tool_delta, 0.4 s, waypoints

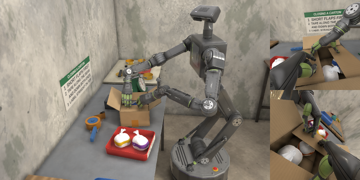R -81 835 1470, 0 100 -4, -4 -4 -100, 96, tips 15 -31 111, 21 123 112, 4 124 114, -12 125 110, -29 121 89. L 15 807 1396, -16 83 53, 98 10 15, 0, tips 18 -60 117, 20 -91 128, 4 -46 122, -13 -71 122, -28 -73 109. Base. Camera 959, -2 45 89, 100 5 0

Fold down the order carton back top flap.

R501500502500500500500t500501501i500499500m500500500r500501499l500500500 L507501478500500500503t498515505i501500499m500490502r500503500l500503500 B500500500
